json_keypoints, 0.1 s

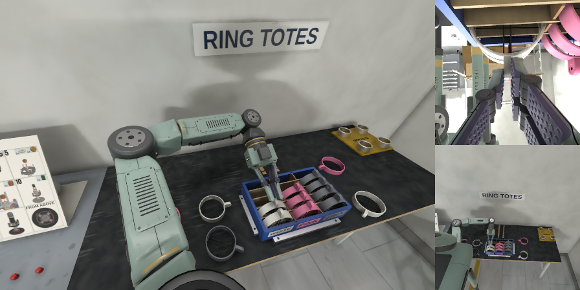R 473 -243 124, -87 -5 -49, 3 -100 6, 7. Base. Head -13 40. Camera 239 -19 548, 75 -17 -64, -22 -97 0
{"arm": {"points": [577.0, -236.7, 182.7, 472.2, -229.4, 123.0, 473.0, -256.6, 124.6]}, "base": [0.0, 0.0, 0.000], "head": [-0.226, 0.699]}

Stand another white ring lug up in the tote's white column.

{"arm": {"points": [576.9, -236.7, 181.8, 471.9, -219.9, 121.4, 473.3, -266.2, 124.1]}, "base": [0.0, -0.2, 0.000]}
